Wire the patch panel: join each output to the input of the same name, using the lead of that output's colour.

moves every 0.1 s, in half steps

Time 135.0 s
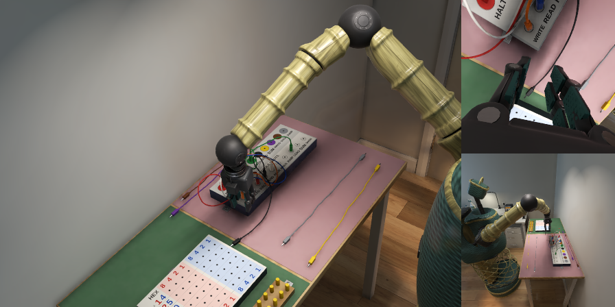C540 R487785532507599516591501458036e574672577

R489574441469546519500
R494568461480530514500
R497560479490516507500
R498544492e485522505
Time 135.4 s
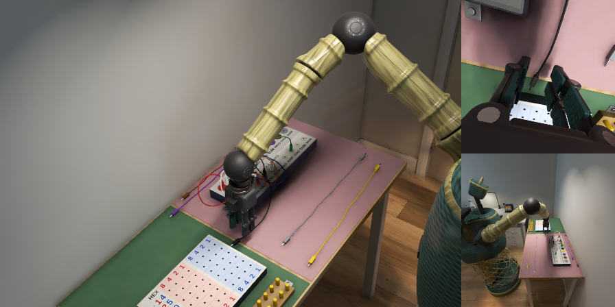C540 R485801521496600496574500433036e571678578

R501530497498502501500
R500516500
hold
hold
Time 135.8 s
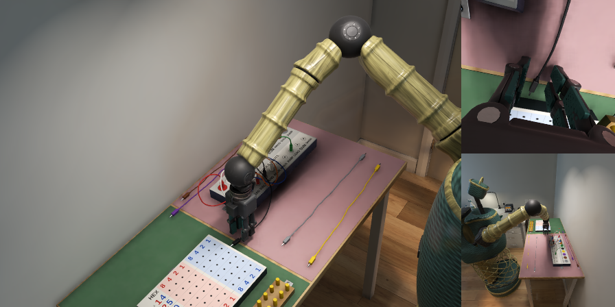C540 R485805520496600496574500432036e569680579

hold
R503508496500512500484
R504518494500522500500
R502522495500516500500
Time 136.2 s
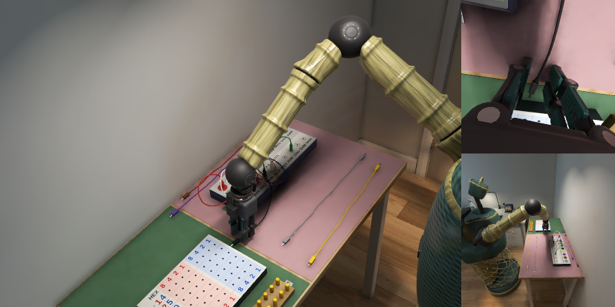C540 R485806520496600496570500428030e568679577

R499518498
R500512500
hold
hold
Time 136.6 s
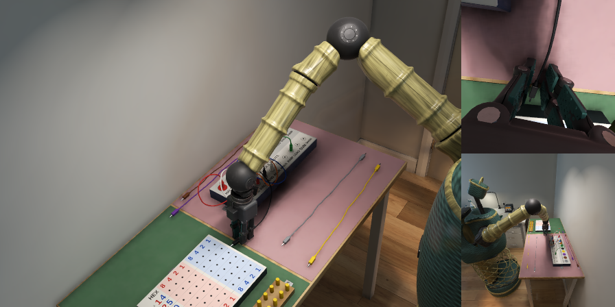C540 R485809520495600496566500425020e567680576

R500504500500500500480
hold
hold
R501502497
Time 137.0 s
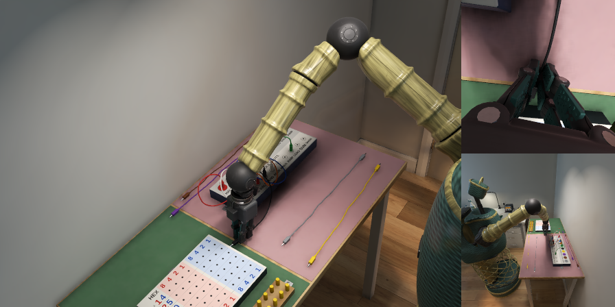C540 R485809520495600496566500425010e567680576

hold
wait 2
R500490500
R502474499500502500500
R506448499501512497500e521474498
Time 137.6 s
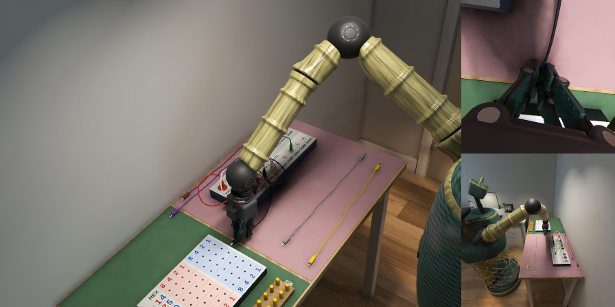C540 R485807520495600496566500425010e568678576

R512430503504524494500e527460491
R520418510506544488500e531444476
R526412516507562483500e531434463
R527414523507578477500e527440460
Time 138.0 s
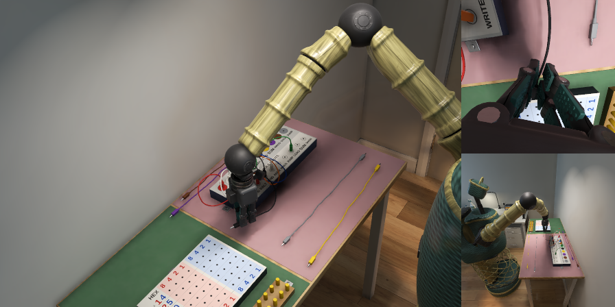C540 R488793521500600500546499411010e575667572

R525420528505588473500e524452466
R519424535501594470500e524466480
R514424538497594470500e523476493
R508424543491592473500e528484507
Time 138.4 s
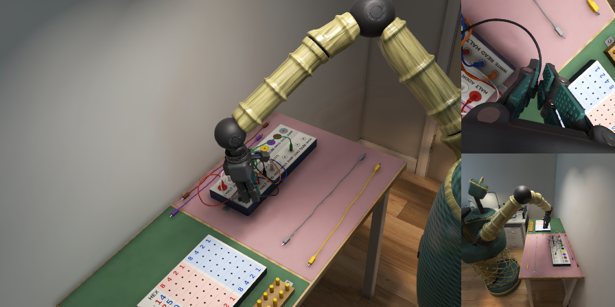C540 R493774529520598494473499404010e581658567

R501426548488590475500e531490518
R497436559482586477500e535500536
R496446571479582479500e539510552
R500462587473576480500
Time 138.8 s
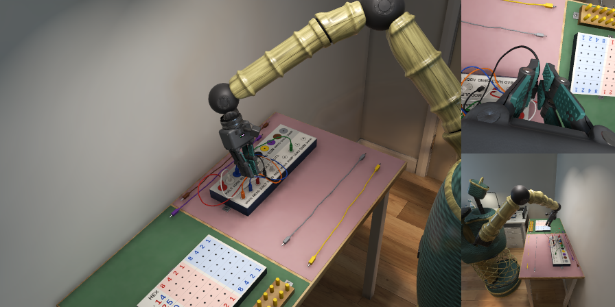C540 R493759541524592468421500439010e588658574

R503474598464568482500
R508482607457562485500
R511486615454556487500
R517488618454552491500e576572607
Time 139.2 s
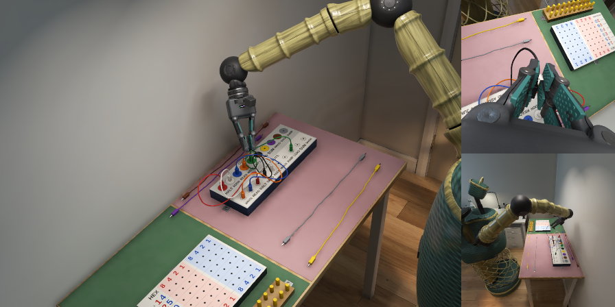C540 R494755563511574434402500483010e600668594

R520492619454552498500
R525498621453552505500
R528506618455550508500
R529526606456550510500
